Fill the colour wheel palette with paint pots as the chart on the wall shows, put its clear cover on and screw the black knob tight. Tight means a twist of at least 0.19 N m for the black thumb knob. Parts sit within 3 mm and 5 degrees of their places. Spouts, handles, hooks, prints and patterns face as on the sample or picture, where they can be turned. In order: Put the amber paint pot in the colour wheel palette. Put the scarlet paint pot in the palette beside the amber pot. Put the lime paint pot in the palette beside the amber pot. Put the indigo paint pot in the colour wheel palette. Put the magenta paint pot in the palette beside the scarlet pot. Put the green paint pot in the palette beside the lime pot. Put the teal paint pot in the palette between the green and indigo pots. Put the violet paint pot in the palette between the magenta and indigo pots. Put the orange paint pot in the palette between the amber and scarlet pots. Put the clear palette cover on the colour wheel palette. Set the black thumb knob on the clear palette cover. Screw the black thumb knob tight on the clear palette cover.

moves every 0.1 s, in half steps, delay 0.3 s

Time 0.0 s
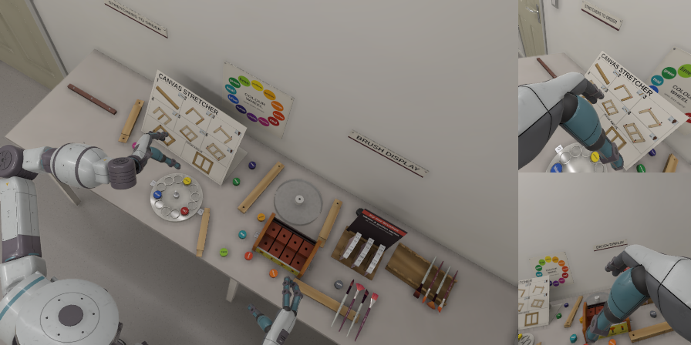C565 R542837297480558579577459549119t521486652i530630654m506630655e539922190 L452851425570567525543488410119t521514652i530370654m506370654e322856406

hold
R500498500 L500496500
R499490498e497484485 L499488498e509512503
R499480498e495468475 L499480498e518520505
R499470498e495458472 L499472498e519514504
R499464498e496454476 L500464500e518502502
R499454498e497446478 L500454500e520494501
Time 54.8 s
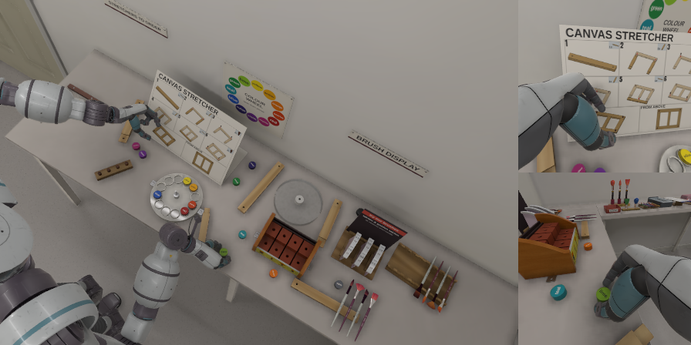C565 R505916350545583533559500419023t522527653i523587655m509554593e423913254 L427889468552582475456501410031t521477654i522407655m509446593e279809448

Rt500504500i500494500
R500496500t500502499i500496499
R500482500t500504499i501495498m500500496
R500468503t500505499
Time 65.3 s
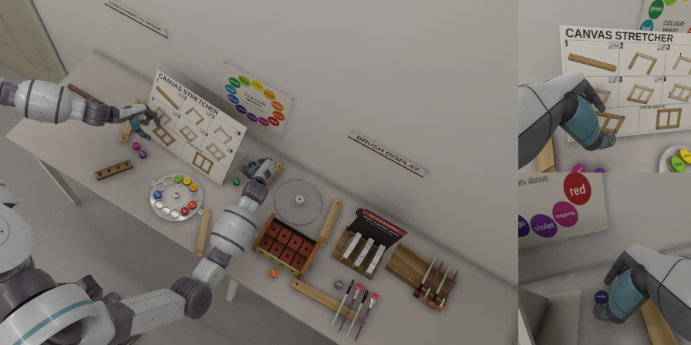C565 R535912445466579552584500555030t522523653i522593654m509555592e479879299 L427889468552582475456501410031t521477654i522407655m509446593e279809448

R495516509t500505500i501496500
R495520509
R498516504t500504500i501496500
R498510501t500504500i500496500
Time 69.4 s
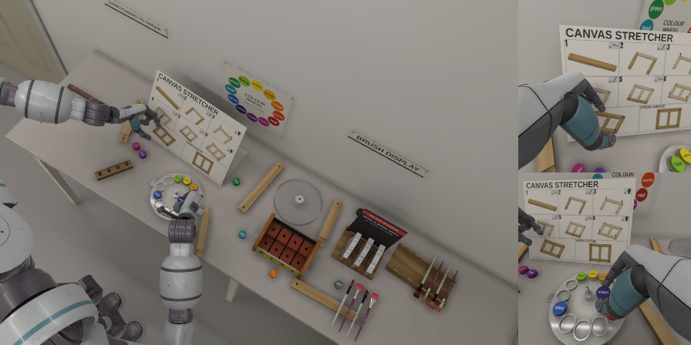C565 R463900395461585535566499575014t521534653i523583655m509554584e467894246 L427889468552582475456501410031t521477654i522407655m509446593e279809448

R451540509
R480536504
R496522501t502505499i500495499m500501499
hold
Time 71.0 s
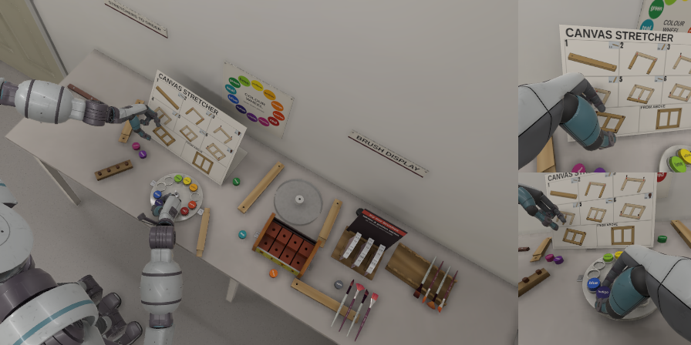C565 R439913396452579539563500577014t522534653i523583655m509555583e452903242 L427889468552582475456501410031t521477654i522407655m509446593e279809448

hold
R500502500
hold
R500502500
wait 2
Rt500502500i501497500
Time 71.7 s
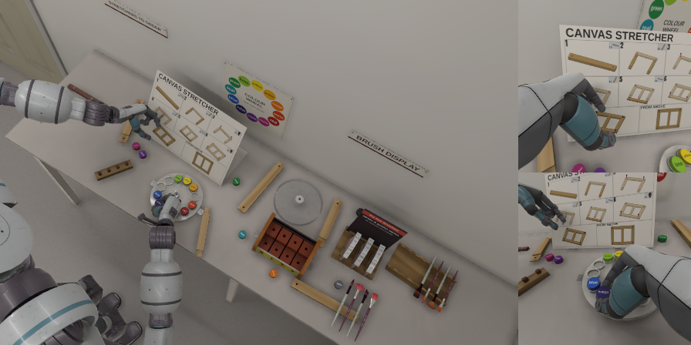C565 R439914396452579539563500577014t522534653i523583655m509555583e451903242 L427889468552582475456501410031t521477654i522407655m509446593e279809448

Rt499500500i500499500
Rt500499500i500501500
hold
Rt501499500i500501500
Ri500501500
Rt500495500i499505500m500500501
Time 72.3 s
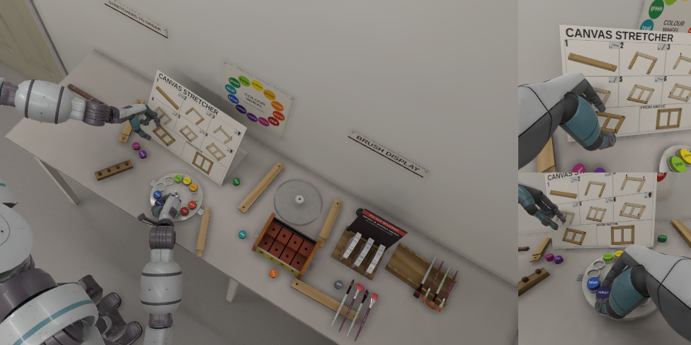C565 R439914396452579539563500577015t522533654i523583655m509555583e451903242 L427889468552582475456501410031t521477654i522407655m509446593e279809448

Rt500492500i499508500m500499505
Rt499492500m500500507
Rm500500507
Rm500500505
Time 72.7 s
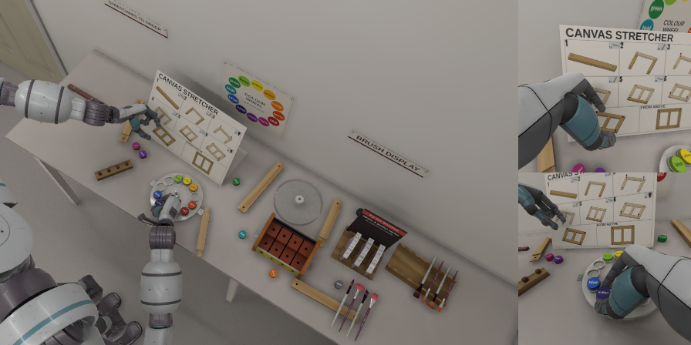C565 R439914396452579539563500577018t522532654i523585655m509555583e451903242 L427889468552582475456501410031t521477654i522407655m509446593e279809448

hold
Rm500500502
hold
hold
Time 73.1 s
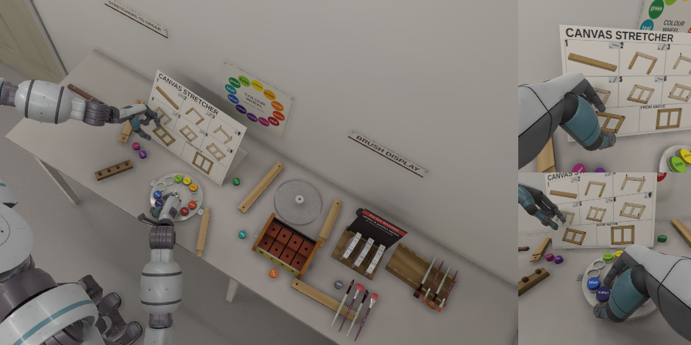C565 R439914396452579539563500577029t521524654i522592655m509554591e451903242 L427889468552582475456501410031t521477654i522407655m509446593e279809448

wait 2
R500498500
R500490500 L495494507500502500500
R498476501 L485484517500504500500
R491464515500502500500 L474472531500510500500
R481462536500504500500 L461462544499514498500
R470468555498508501500 L455454555499518498500
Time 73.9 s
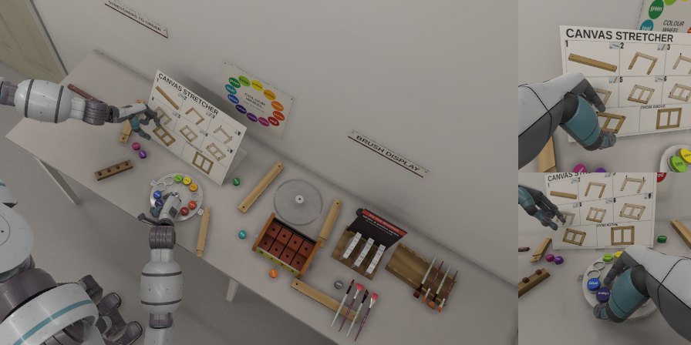C565 R439913396452579539564500577029t521524654i522592655m509555592e452903242 L427888469552582475455501410031t521477654i522407655m509446593e278809448

R466478566497514500500 L453452556499518498500
R463488569497520497500e445526584 L456454554499518498500
R460496574497524497500e443522588 L456452554497518500500
R456498585499528498500e468508596 L455448555498520501500
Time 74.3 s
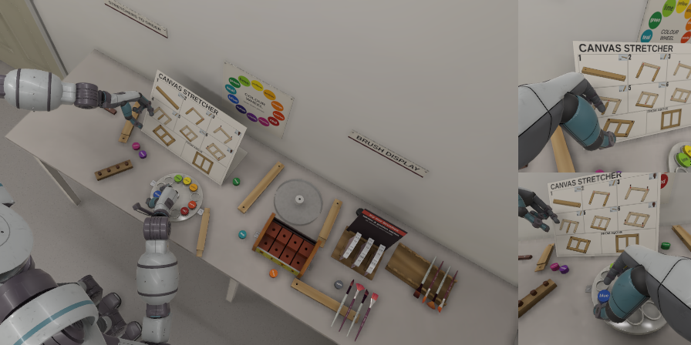C565 R436906403453578541566500575029t521524654i522592655m509555592e449905251 L420881476550582470448501415031t521477654i522407655m509446593e272804445

R451500595499530498500e488494605 L460456548500520500500
R450502597497530497500e467494612 L471466537499514498500
R449502596496530498500e430500611 L484482521499508498500
R447502593496530498500e422496610
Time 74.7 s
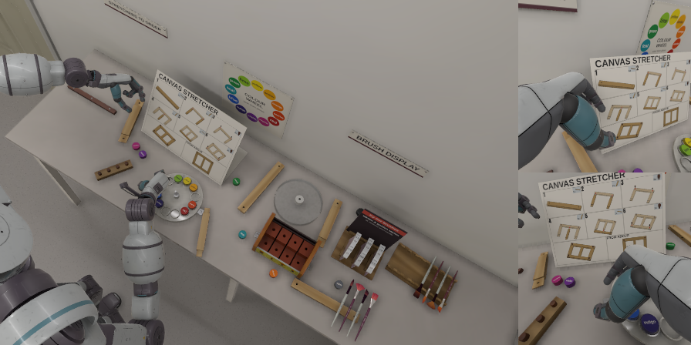C565 R427904421463579548579500561029t521524654i522592655m509555593e440909270 L409870489545581462436500423031t521477654i522407655m509446593e267801442

R447502593497532497500e460478615 L497498500
R448506594497530497500e501458621
R454514589496526498500e518448614
R461524578497522500500e517446600
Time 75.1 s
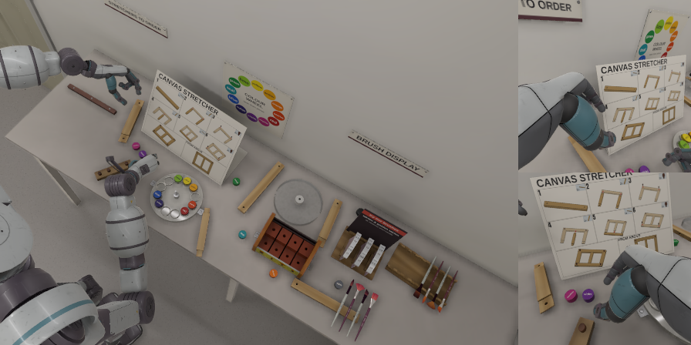C565 R417904441474581553590501543029t521524654i522592655m509555593e429908293 L406866493543581460432500427031t521477654i522407655m509446593e266800442

R472534554497514500500e522458568
R486536524e531472534
R498528504500502500500e527486511
Re515494503
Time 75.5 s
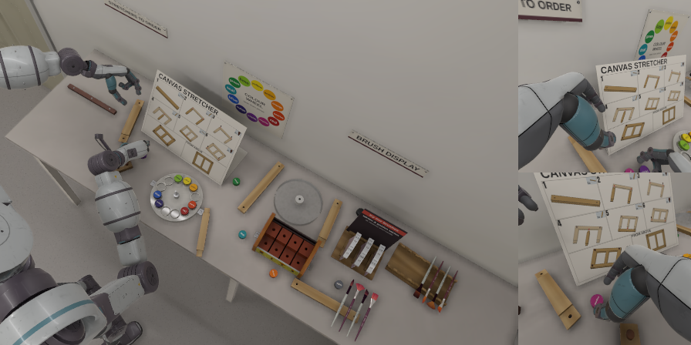C565 R408908459485582556597500526029t521524654i522592655m509555593e430898316 L406867492543581460432500427031t521477654i522407655m509446593e266800442

hold
R500500500
hold
hold
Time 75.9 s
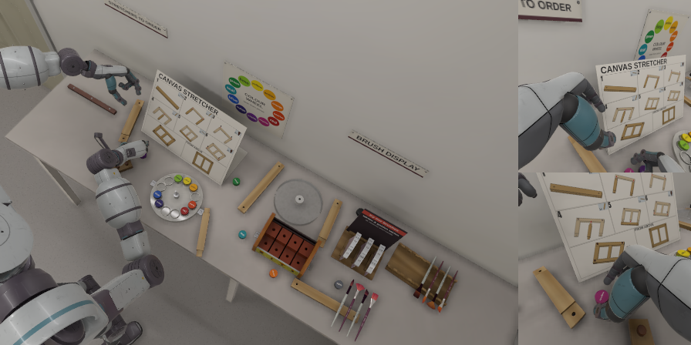C565 R408912461487582556597499524029t521524654i522592655m509555593e435894321 L406866492543581460432500427031t521477654i522407655m509446593e266800442

R498506504t500503500i500496500e507494505 L500500500
R498512507t500506500i501493500e513488510
R501516507e518488509
R501514504t500506500i501493500e519488508
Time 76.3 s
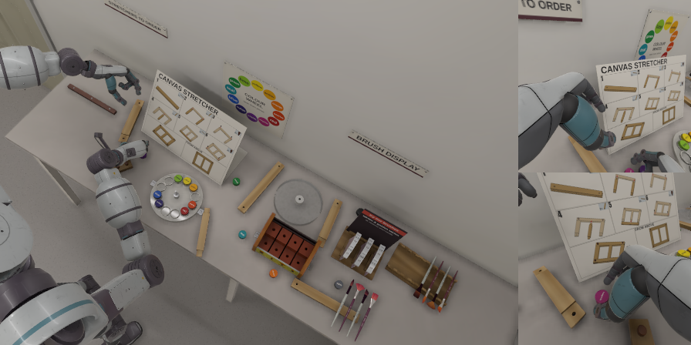C565 R408913461486582556597500524029t521524654i522592655m509555593e435894321 L406866492543581460432500427031t521477654i522407655m509446593e266800442

R498510501t500505500i501494500e519488508
R498502501t500505500i501494500e519486508
Rt500505500i501494500e512492506
Rt500502499i500497499
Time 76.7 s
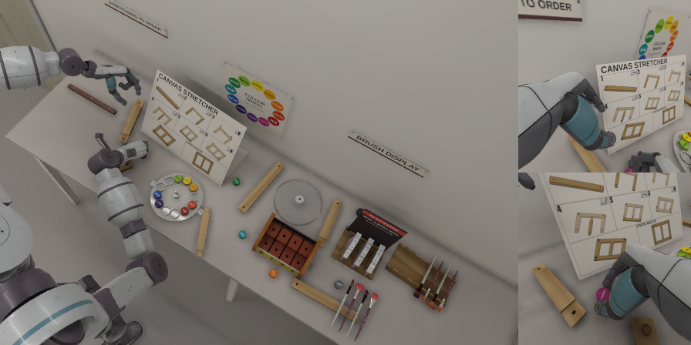C565 R408916462487582556597500524019t522530654i523584655m509555593e438892323 L406867492543581460432500427031t521477654i522407655m509446593e266800442

Rt500505498i500494498m500500497
Ri500495498m500499496
R500496500t500507499i500494499
R500482500i501494499m500500496e519484510
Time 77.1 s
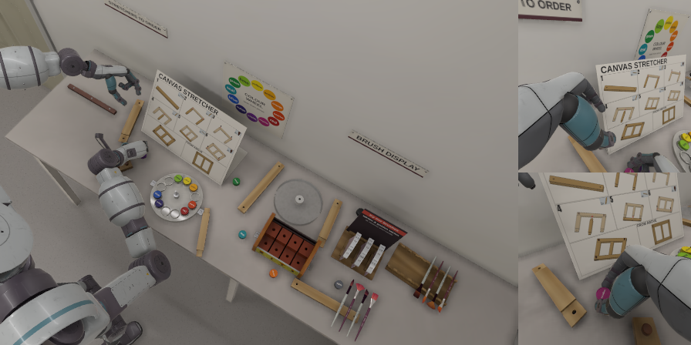C565 R407916462486582556597500524015t522532654i523581655m509555593e441890324 L406867492543581460432500427031t521477654i522407655m509446593e266800442

R502464499500498500500m500500496e542466520
R511452486500494500500e574452515
R522456469498488501500t501506499m500500497e585458493
R533464458498476501500e588472462
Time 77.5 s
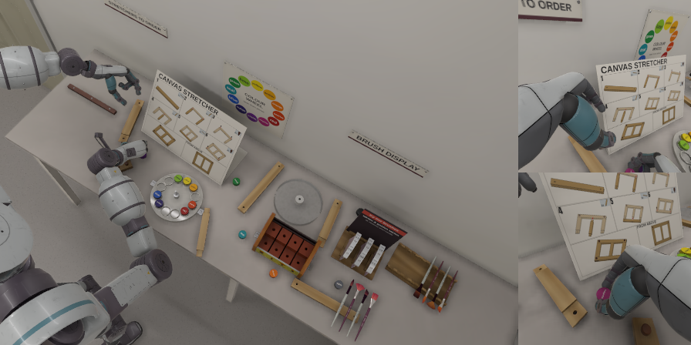C565 R407914462486582556597499524014t521533653i523581655m509554587e442889324 L406866492543581460432500427031t521477654i522407655m509446593e266800442

R538474451500466500500e590482439
R542484447501462502500e594482426
R541490446501460502500e592476423
R542492447501460502500e581478416
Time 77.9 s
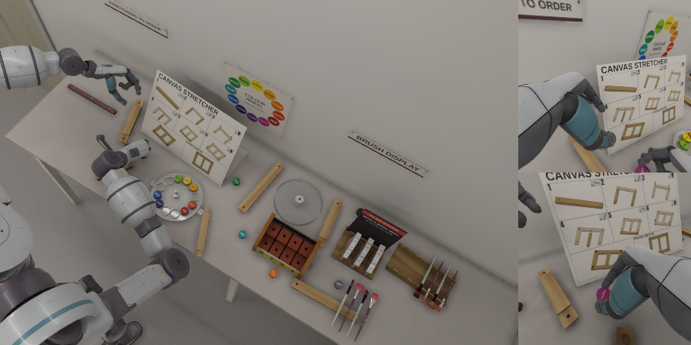C565 R412905456480582554593499536014t521533654i523581655m509554584e458882323 L406866493543581460432500427031t521477654i522407655m509446593e266800442

R542494447501460502500e573478415
R541498446501460502500
R541496446501460502500
R541496446501458502500
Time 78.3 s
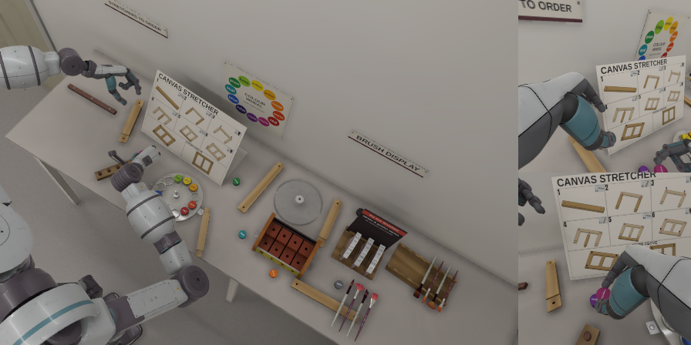C565 R419904444466582546580499560014t521533654i523581655m509554584e476877308 L406866492543581460432500427031t521477654i522407655m509446593e266800442

R542498447501458502500e575434436
R541498449501460502500e571426445
R541496449500460503500
R538496448500458503500
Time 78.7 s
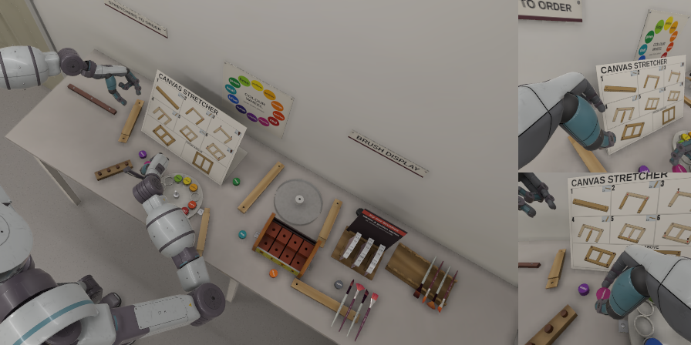C565 R427904432455582535560499580014t521533654i523581655m509554584e490870292 L406866492543581460432500427031t521477654i522407655m509446593e266800442

R539498447501458502500
R539498450501460502500
R542498450500460500500
R540496452500460500500
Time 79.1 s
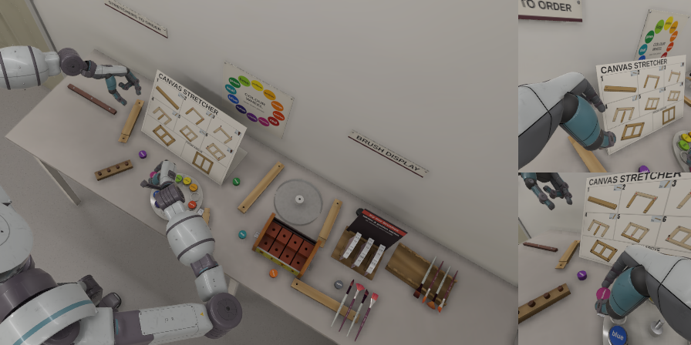C565 R434903421447582520535500594014t521533654i523581655m509554584e504854282 L406866492543581460432500427031t521477654i522407655m509446593e266800442

R540498452500460500500
R539498450498460501500
R538498448500460503500e501504473
R538500448501460502500e498516476
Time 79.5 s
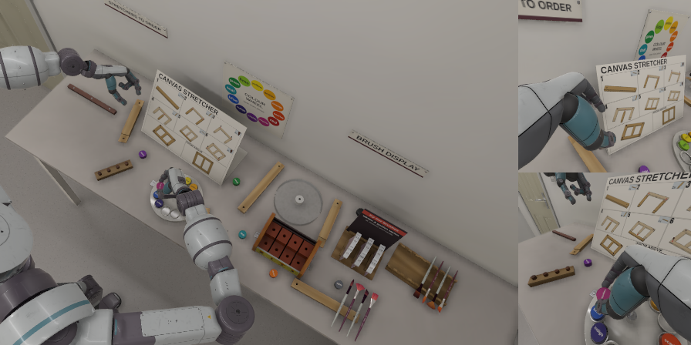C565 R442903410444582505508500600014t521533654i523581655m509554584e513836277 L406866492543581460432500427031t521477654i522407655m509446593e266800442

R536504450501460502500e495518481
R535510448500466500500e495518481
R533512452500474500500e496512480
R525526464498484501500e497514487
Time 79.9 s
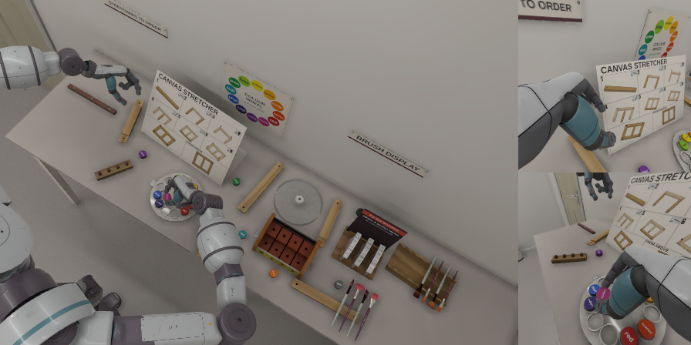C565 R449903400444582491483500599014t521533654i523581655m509554584e514835272 L406866492543581460432500427031t521477654i522407655m509446593e266800442

R515532480498492501500e496514495
R505522493
hold
R501500502
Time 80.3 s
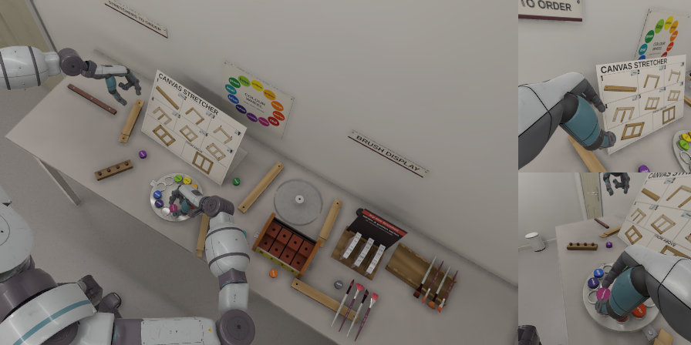C565 R456906390446582480465500594014t521533654i523581655m509554584e513838268 L406867492543581460432500427031t521477654i522407655m509446593e266800442

hold
hold
hold
R500506497
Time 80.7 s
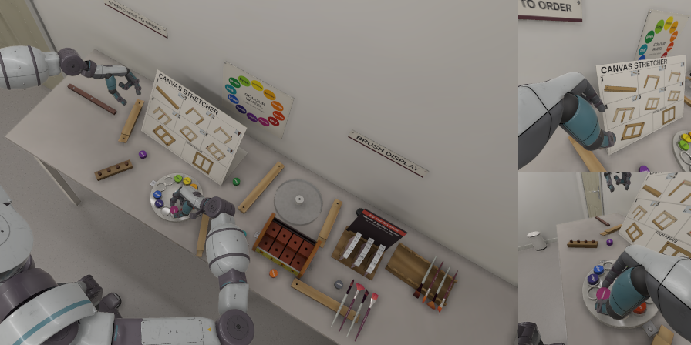C565 R456909389446582479464500593014t521533654i523581655m509554584e512839268 L406866492543581460432500427031t521477654i522407655m509446593e266800442

R501514494
R499518493
R501516494
R500516497
R502516499
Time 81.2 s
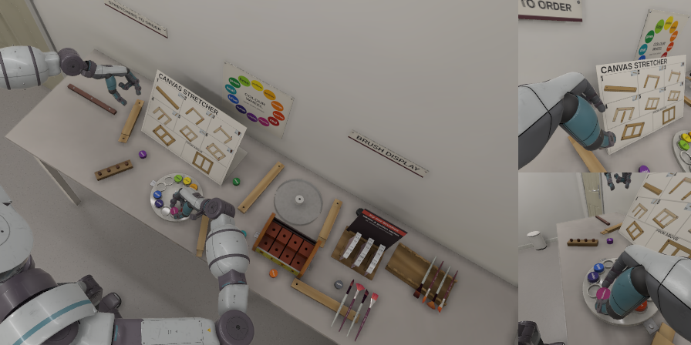C565 R457911388446582479464500593014t521533654i523581655m509554584e512840268 L406866492543581460432500427031t521477654i522407655m509446593e266800442

R500512500
R500508500
hold
hold
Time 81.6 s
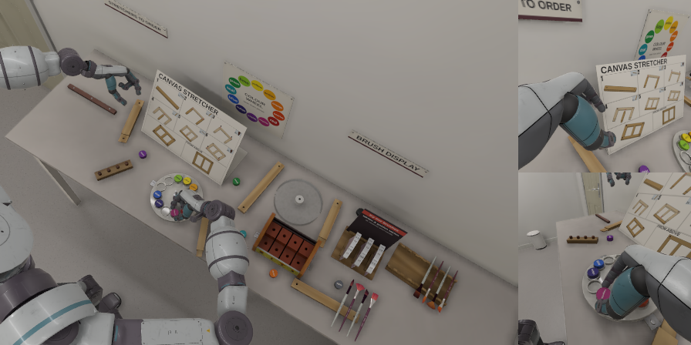C565 R457914387446582479464500593014t521533654i523581655m509554584e511842267 L406866492543581460432500427031t521477654i522407655m509446593e266800442

hold
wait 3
R500500500
hold
hold
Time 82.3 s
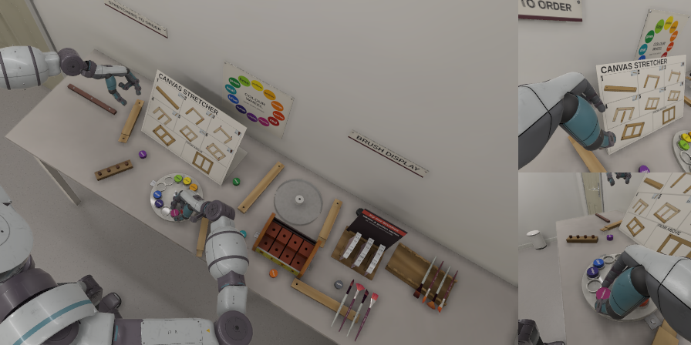C565 R457915387446582479464500593014t522533654i523581655m509554584e511842267 L406866492543581460432500427031t521477654i522407655m509446593e266800442

Rt500505499i500495499m500500499
Rt500502500i500498500m500500499
Rt500499500i500501500m500500501
R500500500m500500501
Rt500499500i500501500
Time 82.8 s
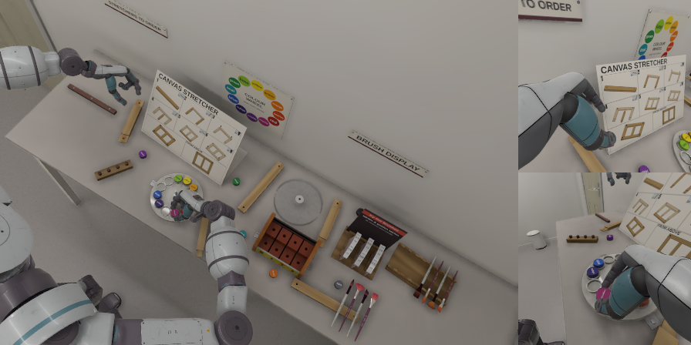C565 R457914387446582479464500593014t522533654i523581655m509554584e511842267 L406866492543581460432500427031t521477654i522407655m509446593e266800442

Rt500499500i500501500
Rt500497500i500503500
Rt500493500i499507500m500500502
Rt500495500m500500505
Rt499498499i499504499m499500507
hold
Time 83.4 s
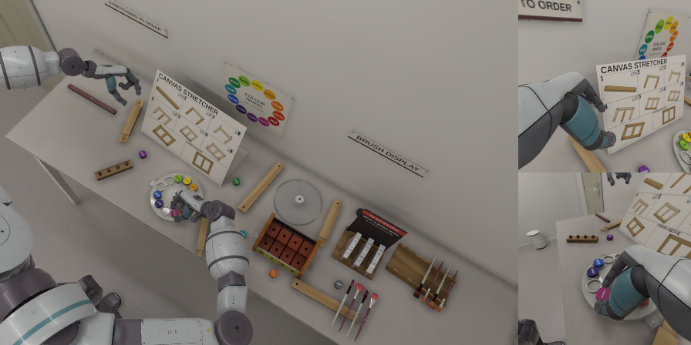C565 R457914387446582479464500593019t522530654i523584655m509554584e511842267 L406866492543581460432500427031t521477654i522407655m509446593e266800442

Rt500501500
Rm500500502
hold
R500498500
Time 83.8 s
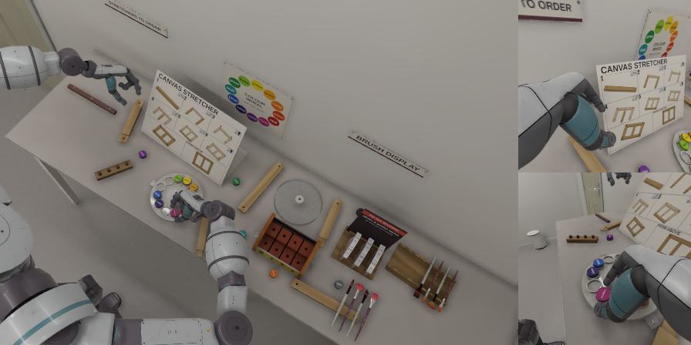C565 R457914387446582479464500593025t521527653i522590654m508554591e511842267 L406866492543581460432500427031t521477654i522407655m509446593e266800442

R500498497500514500500
R502500496500528500500
R503500495500534500500e509482457
R502498496500534500500
R502498496500536500500
R499502496500536500500
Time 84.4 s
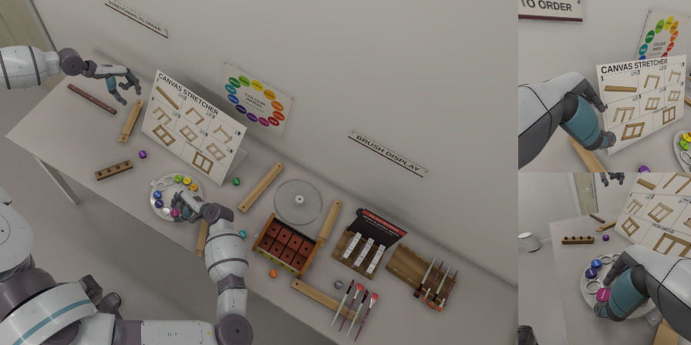C565 R457914387445582484473500596025t522527653i522590654m508554592e512842263 L406867493543581460432500427031t521477654i522407655m509446593e266800442

R502502496500536500500
R502500496500534500500
R499502493500534500500
R498502494500534500500
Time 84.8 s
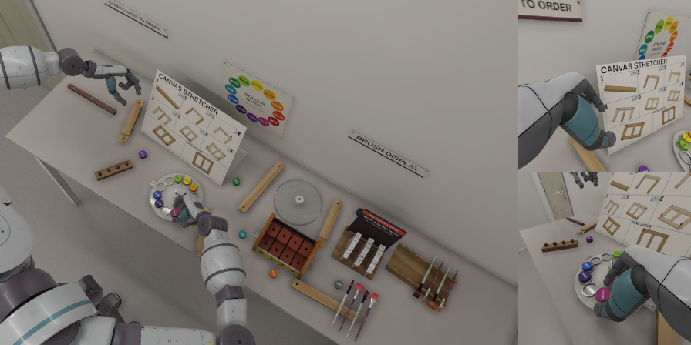C565 R457914387443582499498500600025t522527653i522590654m508554592e513837256 L406866492543581460432500427031t521477654i522407655m509446593e266800442

R498502494500536500500
R501502494500534500500
R502502496500522500500
hold
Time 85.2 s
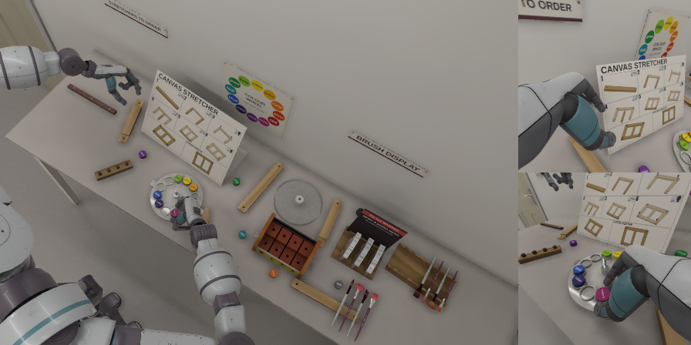C565 R457914387444582513523500597025t522527653i522590654m508554592e514835250 L406866492543581460432500427031t521477654i522407655m509446593e266800442

hold
hold
R501500502
hold
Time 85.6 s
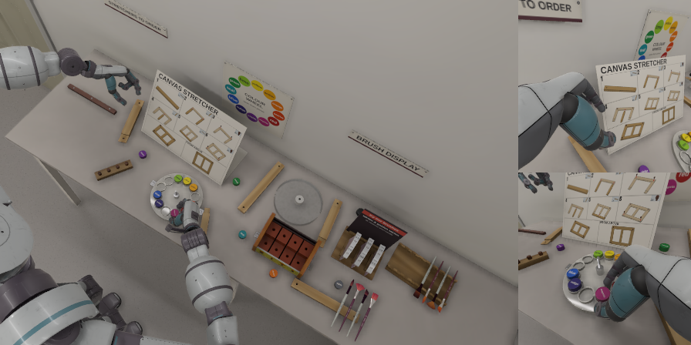C565 R457914386447582522538500593025t522527653i522590654m508554592e510843244 L406866492543581460432500427031t521477654i522407655m509446593e266800442

R500498500t500504500i500498501
R498498501t500506500i501496501
R500496503i501495500
Rt500505500i501493500
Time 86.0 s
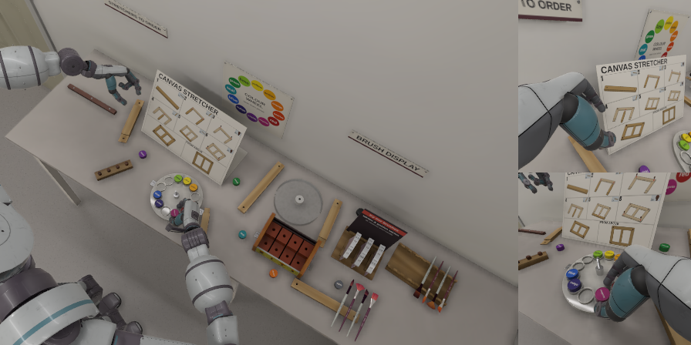C565 R457915387447582522538500593025t522527653i522590654m508554592e510843244 L406866492543581460432500427031t521477654i522407655m509446593e266800442

Rt499500500i500493500
hold
Ri501493500
Rt501506499i501496499
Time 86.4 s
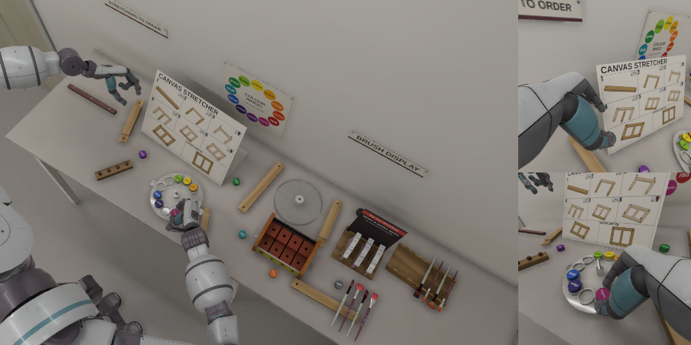C565 R457914387447582522538500593017t522532654i523585655m508554592e510843244 L406866492543581460432500427031t521477654i522407655m509446593e266800442

Rt501508498i500496498m500500497
R498500501500494500500t501509498i500497498m500499496e508482509
R500500503500482500500t501509499i501494499e521456529
R499498506502472499500t501507499i501493499m500500496
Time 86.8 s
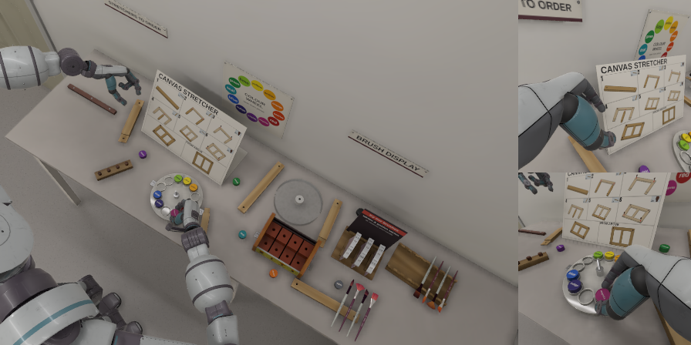C565 R457914387447582522538500593016t521530654i524579656m508554592e510843244 L406866492543581460432500427031t521477654i522407655m509446593e266800442

R499502506500470500500m500500496
R504500507500470500500
R502500506500468500500m500501497e514462548
R502500506500468500500
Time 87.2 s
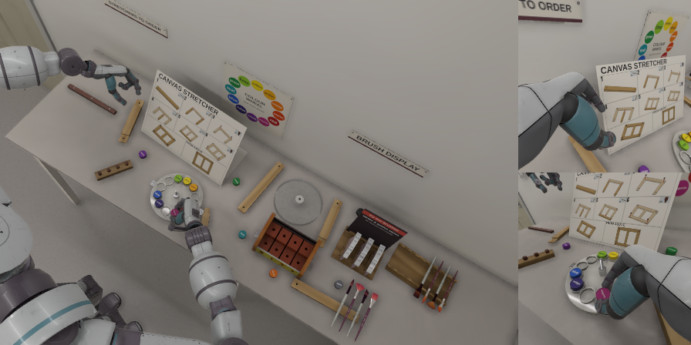C565 R457914387445582516527500596014t521533654i523581655m509553588e513836249 L406866492543581460432500427031t521477654i522407655m509446593e266800442

R499498506500468500500
R499500506500468500500
R499500506500468500500e493526526
R497500505500468500500
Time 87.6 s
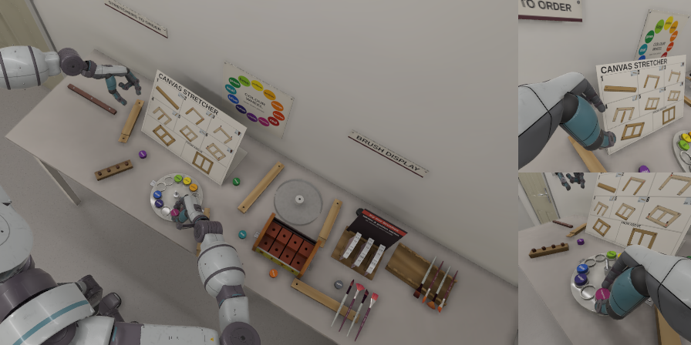C565 R457914387443582505508500600015t522532654i523580655m509554584e516828258 L406866492543581460432500427031t521477654i522407655m509446593e266800442

R497500505500470500500
R497498505501470502500
R498498504501468502500
R498500504500474500500e493508536
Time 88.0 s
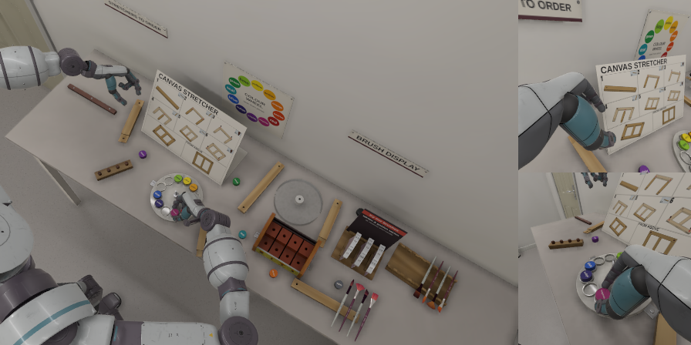C565 R457914388444582490483500598015t522532654i523580655m509555584e515834263 L406866492543581460432500427031t521477654i522407655m509446593e266800442

hold
hold
hold
hold
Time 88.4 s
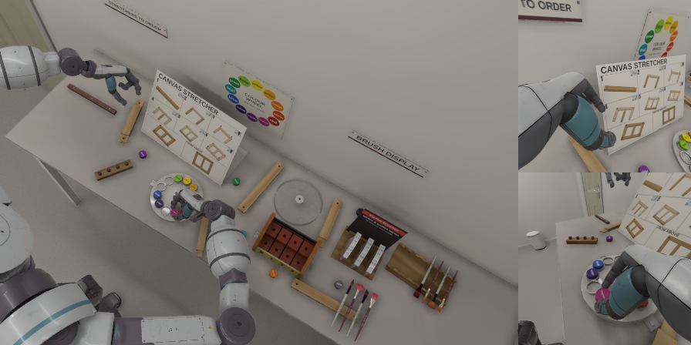C565 R457914388447582479463499593015t522532654i523580655m509555584e513837270 L406866492543581460432500427031t521477654i522407655m509446593e266800442

hold
R502502499
hold
hold
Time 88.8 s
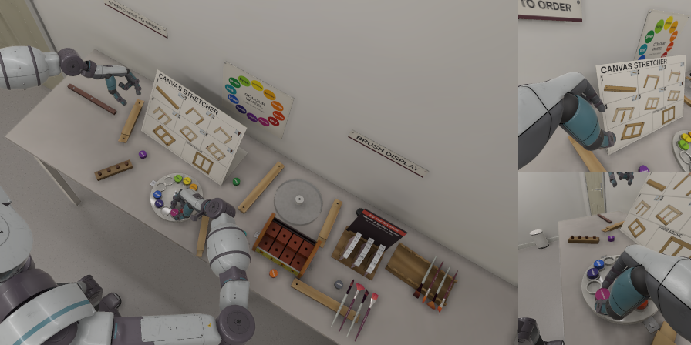C565 R457914388447582478461500592015t522532654i523580655m509555584e513837271 L406866492543581460432500427031t521477654i522407655m509446593e266800442

hold
Rt500504499i501497499
Rt501500500i500499500
Rt500499500i500501500
Rt500499500
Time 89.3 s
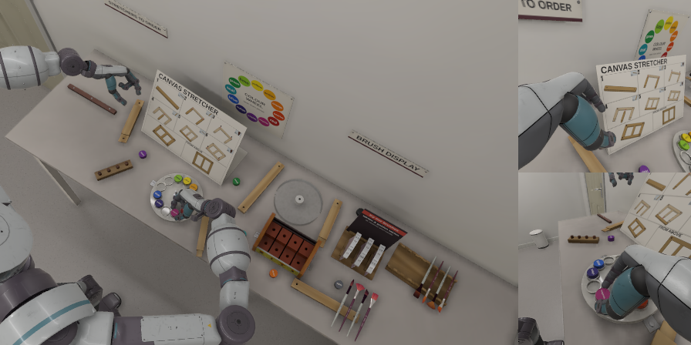C565 R457914388447582478462500592015t522532654i523580655m509555584e513837270 L406866492543581460432500427031t521477654i522407655m509446593e266800442

Rt500499500i500501500
Rt500499500i500501500
Rt500495500i499505500m500500501
Rt500493500i499509500m500499504
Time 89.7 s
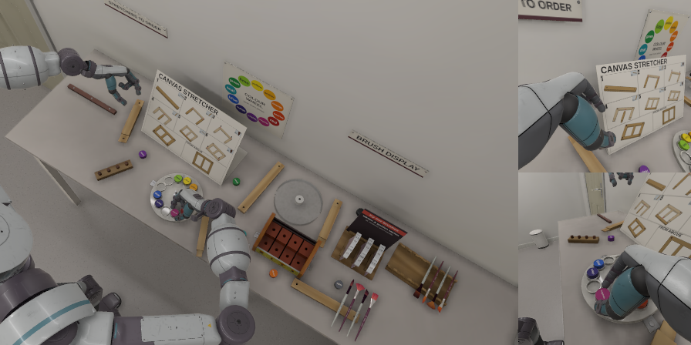C565 R457914388447582478462500592017t522531654i523581655m509555584e513837270 L406866492543581460432500427031t521477654i522407655m509446593e266800442

Rt500492499i499510499m500499506
Rt500496499i499507499m500500506
Rm500500505
Rt500501500
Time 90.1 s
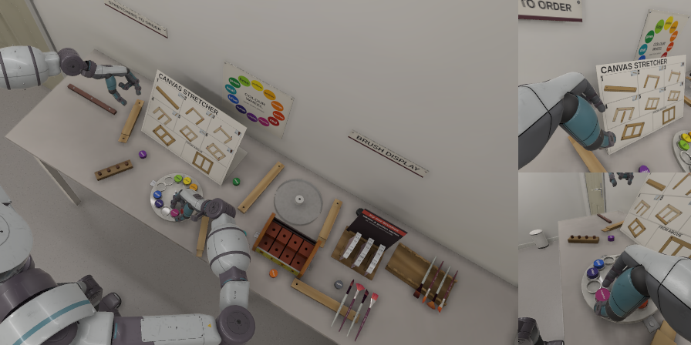C565 R457914388447582478462500592023t522527654i523586655m509554585e513837270 L406866492543581460432500427031t521477654i522407655m509446593e266800442

Rm500500502
R500498500
R500488500
R501472502
